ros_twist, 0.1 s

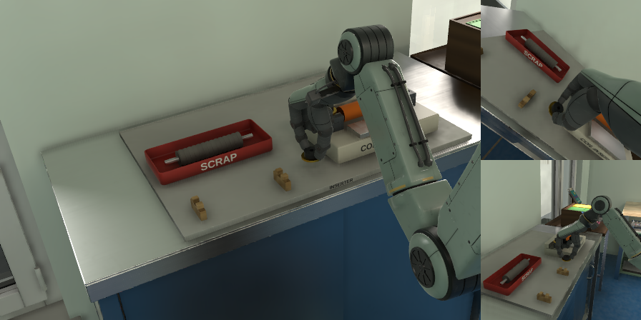R 614 42 66, 1 0 -100, 97 22 1, 11, tips 19 35 148, 20 78 149, 9 52 83, -13 49 73. Camera -280 421 644, 82 -22 -52, -31 -95 -9

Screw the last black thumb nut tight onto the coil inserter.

twist: {linear: {x: 0.006, y: -0.018, z: 0.216}, angular: {x: 0.00, y: -0.01, z: 0.11}}
gripper: {position: 0.000}
thumb: {thumb_x: 0.000, thumb_y: 0.000, thumb_z: 0.000}
index: {index_x: 0.000, index_y: -0.010, index_z: 0.000}
middle: {middle_x: 0.000, middle_y: -0.002, middle_z: -0.013}
ring: {ring_x: 0.000, ring_y: 0.000, ring_z: 0.000}
